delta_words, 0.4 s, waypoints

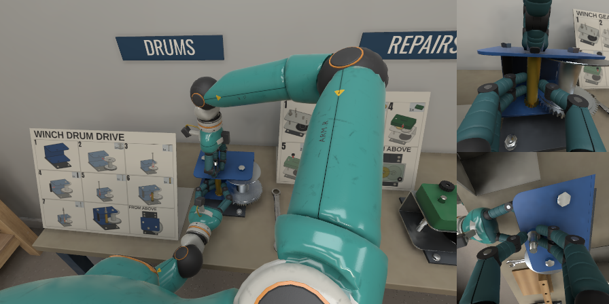R -63 505 509, 0 100 -1, 29 1 96, 13, tips 0 -17 145, 12 13 147, -12 14 147. L -63 573 504, 27 0 96, 96 -1 -27, 15, tips 0 16 145, 12 -16 146, -12 -16 146. Base. Camera 648, -4 66 75, 100 6 0

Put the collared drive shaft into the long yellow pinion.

R up 1 near 1 tipaway 0 open 13t500493500i500510500m500509500 L up 1 tipaway 0 open 12t500508500i500492500m500493500 B500500500
